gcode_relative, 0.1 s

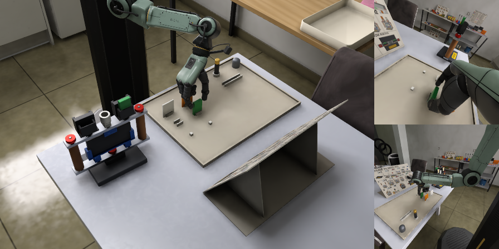R 403 346 832, 18 18 -97, 61 -79 -3, 28, tips 19 24 148, 19 89 150, 8 53 89, -13 48 79. Base. Camera 1455 265 1778, -70 3 -71, 4 100 1

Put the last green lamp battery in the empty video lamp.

G91 G1 X0.0 Y0.0 Z0.0 A0.0 B0.0 C0.0 S21.1
M100 (thumb) 0.0 2.0 0.0
M100 (index) 0.0 -1.5 0.0
